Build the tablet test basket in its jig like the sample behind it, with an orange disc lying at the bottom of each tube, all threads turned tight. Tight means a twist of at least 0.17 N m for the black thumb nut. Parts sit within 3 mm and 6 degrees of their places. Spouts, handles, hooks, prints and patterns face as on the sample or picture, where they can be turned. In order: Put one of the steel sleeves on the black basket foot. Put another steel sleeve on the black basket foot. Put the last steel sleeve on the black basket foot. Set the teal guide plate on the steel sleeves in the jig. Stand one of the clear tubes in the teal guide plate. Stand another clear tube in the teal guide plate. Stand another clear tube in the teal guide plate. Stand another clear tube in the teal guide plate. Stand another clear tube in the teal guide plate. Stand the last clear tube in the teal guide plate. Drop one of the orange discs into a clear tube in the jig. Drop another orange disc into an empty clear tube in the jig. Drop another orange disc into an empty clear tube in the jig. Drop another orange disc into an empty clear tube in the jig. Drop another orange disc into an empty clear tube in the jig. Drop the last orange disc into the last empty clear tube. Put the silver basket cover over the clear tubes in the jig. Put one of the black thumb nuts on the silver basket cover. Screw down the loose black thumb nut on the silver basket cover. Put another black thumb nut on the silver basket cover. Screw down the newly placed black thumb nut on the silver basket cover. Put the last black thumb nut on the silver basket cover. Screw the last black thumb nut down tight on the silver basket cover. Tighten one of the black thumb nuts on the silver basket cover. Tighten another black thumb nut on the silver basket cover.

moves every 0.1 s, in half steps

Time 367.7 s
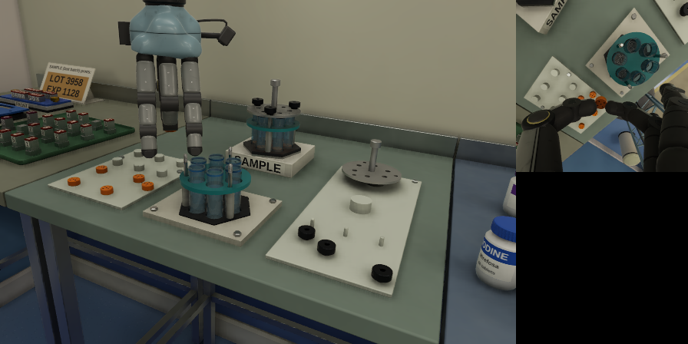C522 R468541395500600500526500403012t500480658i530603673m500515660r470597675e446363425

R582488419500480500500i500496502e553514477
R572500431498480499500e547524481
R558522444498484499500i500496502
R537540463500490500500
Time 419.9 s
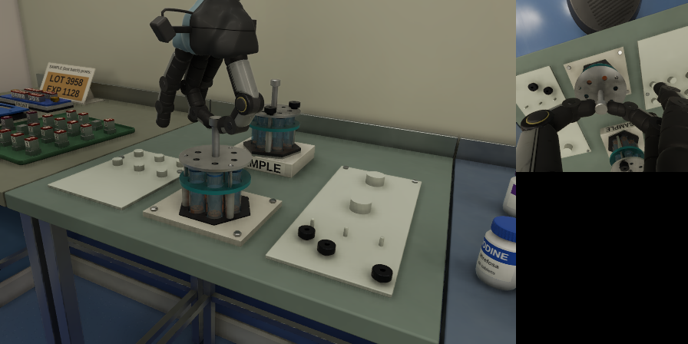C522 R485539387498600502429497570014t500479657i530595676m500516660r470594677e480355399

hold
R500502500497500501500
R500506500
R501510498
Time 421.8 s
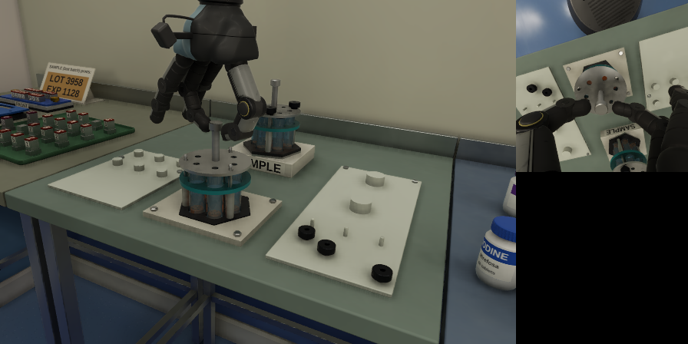C522 R485541386498600501429497570032t500471658i530613666m500526660r470611668e481357399

Rr500513490
R500486500i500507495
R500466500r500505496
R509446493500498500500
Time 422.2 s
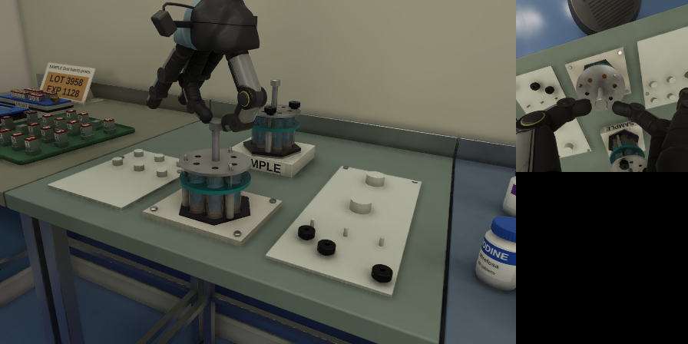C522 R485536386498600501429498570031t500472658i530624657m500526660r470625657e481353398

R524432480500490500500
R549446462500482500500
R569480444500474500500
R582508435500470500500
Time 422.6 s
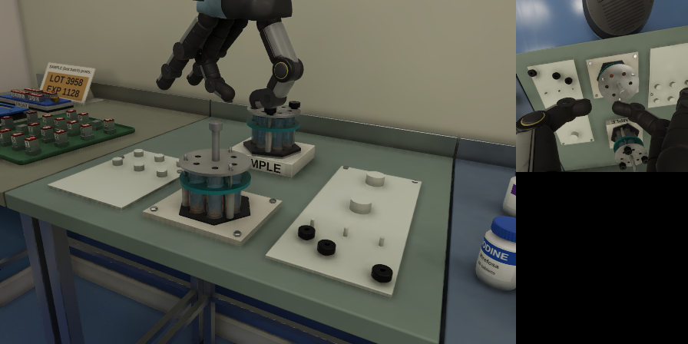C522 R497528377498600501419498558031t500472658i530624657m500526660r470625657e489343383

R584518435500468500500
R579518440501470498500
R570518447501474498500
R563520453501476498500e554526392
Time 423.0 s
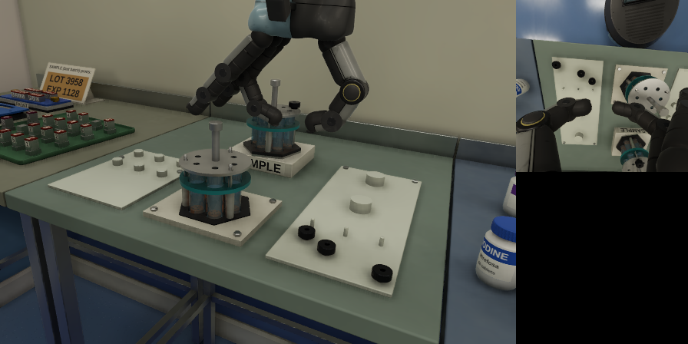C522 R513532365499600500408499539031t500472658i530624657m500526660r470625657e504347359

R560534456501478498500
R552548459501482498500
R538556471501486498500
R525560482501490498500
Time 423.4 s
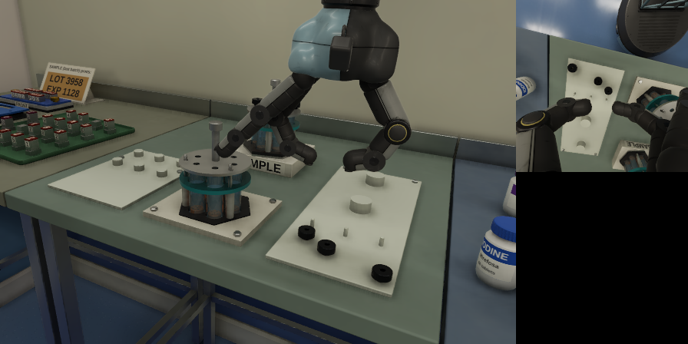C522 R523541358499600500404499528031t500472658i530624657m500526660r470625657e513357341

R515562491
R508564497
R503564499
R501564498
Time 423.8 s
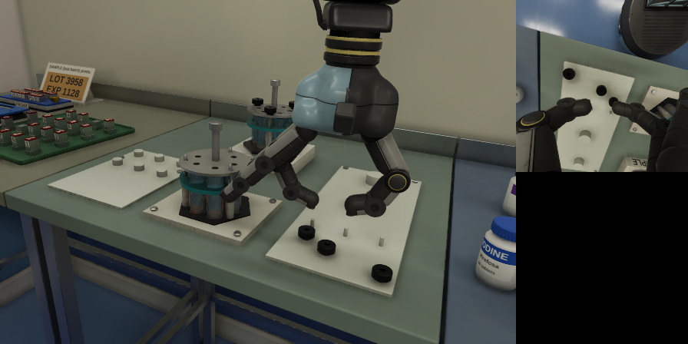C522 R525556356500600501404500526031t500472658i530624657m500526660r470625657e515371345

R502556501
R502548501
R502528501500498500500
hold
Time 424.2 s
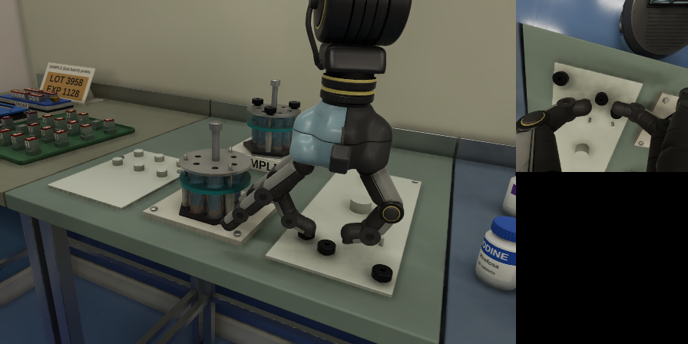C522 R525565356500600500403499526031t500472658i530624657m500526660r470625657e515381349

hold
hold
hold
hold
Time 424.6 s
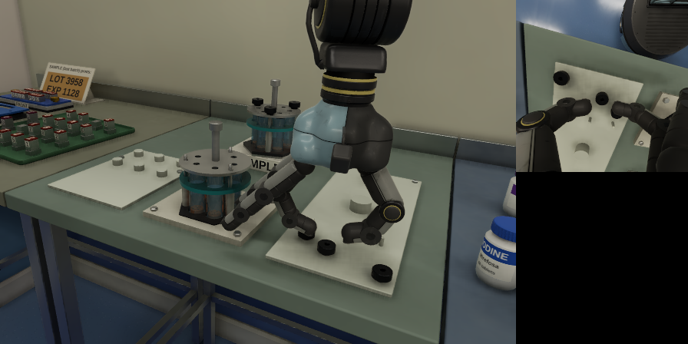C522 R525565356500600500403500525031t500472658i530624657m500526660r470625657e515380349

R498506499
R497514501
R497518501
R500518500
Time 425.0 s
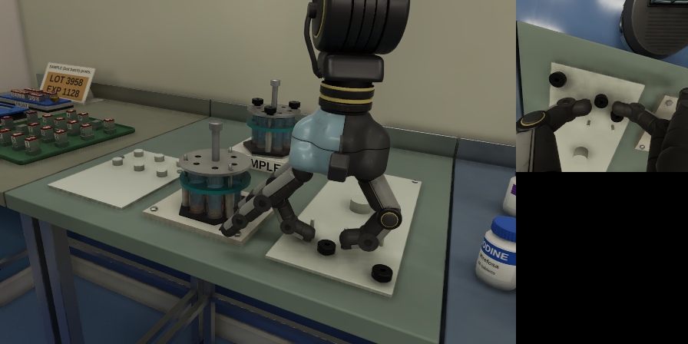C522 R524567356500600500403499525031t500472658i530624657m500526660r470625657e515383350

hold
hold
hold
hold
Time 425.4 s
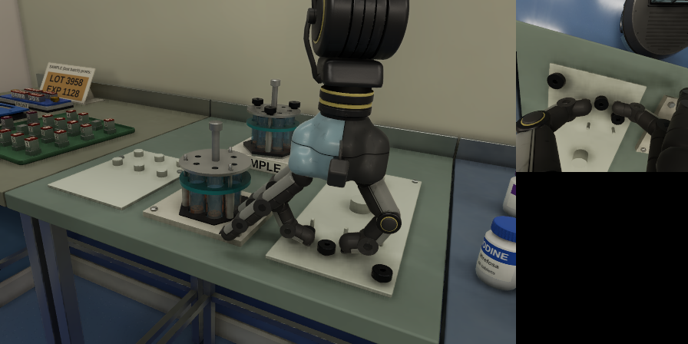C522 R525569356500600500403500525031t500472658i530624657m500526660r470625657e515384350

Rt500502500m500499500
Rt500505500m500495500
hold
Rt500504500m500495500
Rt500503500m500495500
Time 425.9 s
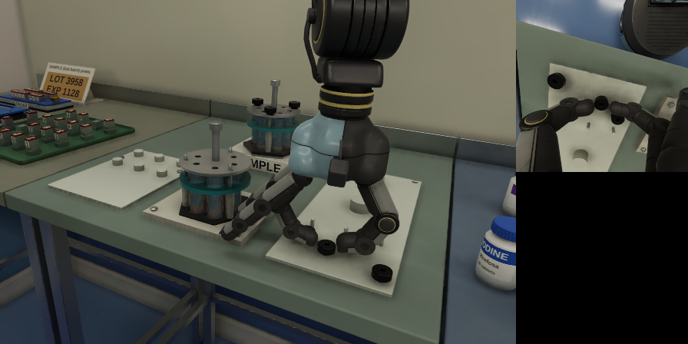C522 R525569356500600500403500525022t500476658i530624657m500521660r470625657e515384351

Rt500503500m500495500
Rt500503500m500495500
Rt500499499m500499499
Rt500502498i500498502m500496498r500498502
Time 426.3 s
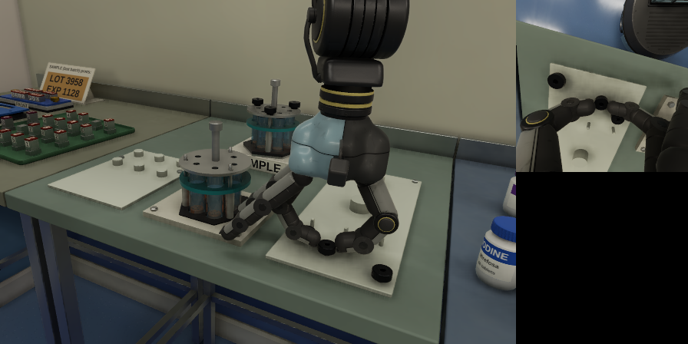C522 R525568356500600500403500525018t500477658i530624657m500518660r470625657e515384351

Ri500495504r500495504
R500498500t500503498i500495505m500495498r500494505
R498480499t500503499i500495504r500495504
R498458499i500494505r500494505
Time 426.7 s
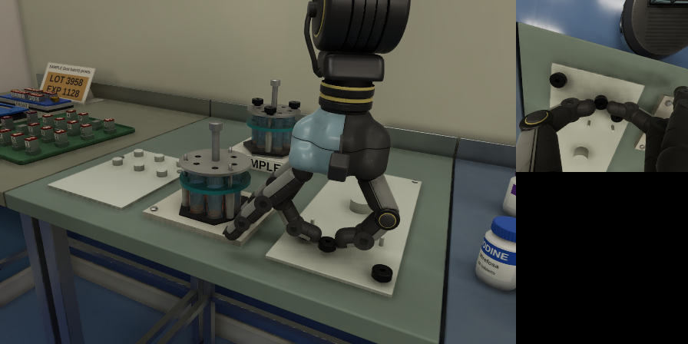C522 R525566356500600500403500525016t500478658i530619662m500517660r470619662e515382351

R499428502t500504499i500493505m500494498r500493505
R499408502i500494505r500494505
R497398501t500505498i500495503m500492497r500495503
R491400505t500506497i500495503m500491496r500495503
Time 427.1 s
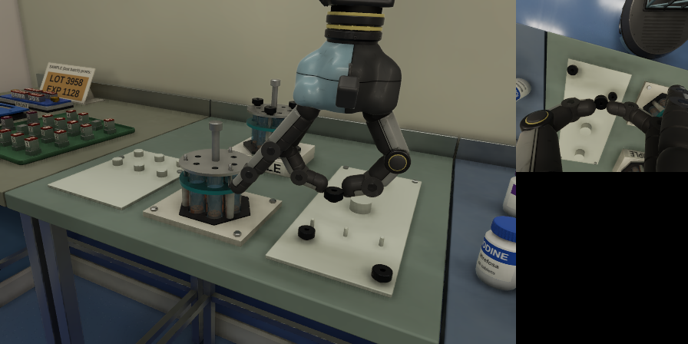C522 R524546357500600500403500525016t500478658i530611668m500517660r470611668e514365345

R479406519i500498501m500490495r500498501
R466416535t500507497i500502499r500502499
R451440555e466442549
R442466565i500503498r500503498e458462589
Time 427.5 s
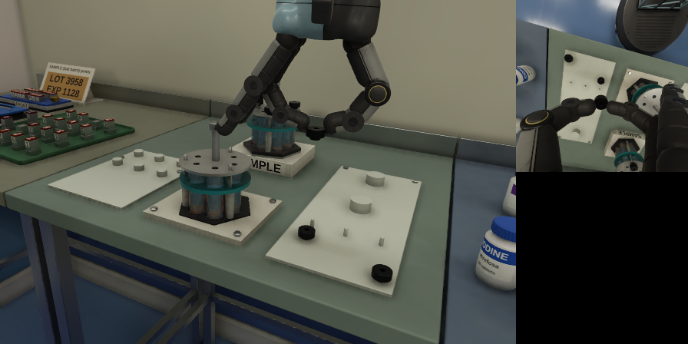C522 R517531365500600501403500525016t500478658i530608671m500517660r470608671e508348348

R442484567e452478608
R448492561498498499500e448488608
R451496555i500501499r500501499
R443498558t500506497m500492496e441496599
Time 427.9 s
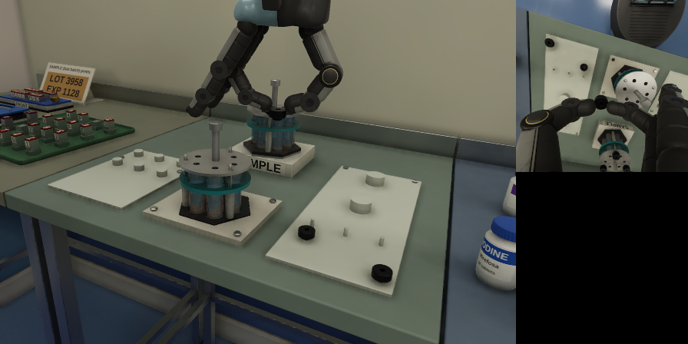C522 R507529377500600500403500525016t500478658i530606672m500517660r470606672e496344373

R436498571e440498592
R432510575t500505497e433510598
R438528569t500506497m500491496e436528597
R454544552m500490495e449546581
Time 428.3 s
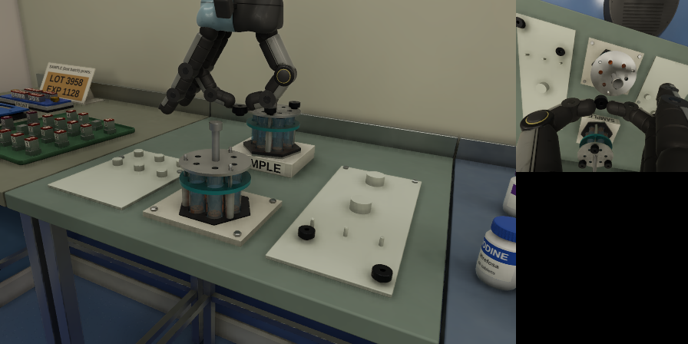C522 R492533393500600500403500525016t500478658i530603673m500517660r470603673e483347392

R476552531500498500500t500507497e461556566
R487556514e475558548
R493552506t500506497e485554535
R498534504t500507497m500489495e487536525
